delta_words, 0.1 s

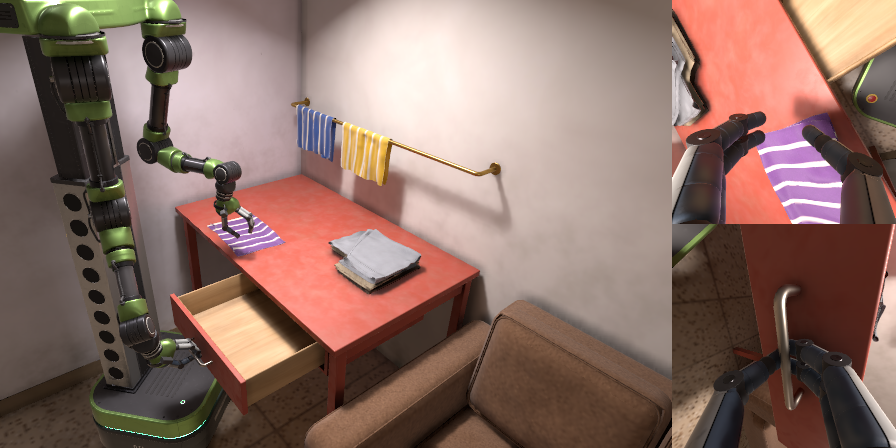R -402 1068 1087, 65 54 54, 41 -84 34, 0, tips 0 -3 144, 12 2 145, -12 2 145. L -314 854 1507, 48 88 -5, -88 48 0, 40, tips 0 29 146, 12 -28 147, -12 -28 146. Base. Camera 1747, 2 47 88, 100 -4 0

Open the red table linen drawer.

R left 14 up 1 near 12 tipaway 0t500520488i500486492m500484491 L right 0 tipaway 0 open 1t500500500i500500500m500500500
